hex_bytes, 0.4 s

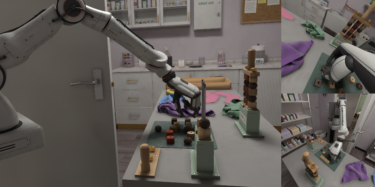R 207 332 1079, 2 99 13, 97 1 -23, 20, tips 22 38 176, 22 96 178, 9 62 105, -14 57 94, -30 56 84. Base. Camera 1187, -1 20 98, 100 5 0

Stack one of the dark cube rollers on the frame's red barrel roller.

7D38128E5800800800DA7800800800800800800800800800800800800800800800800800800
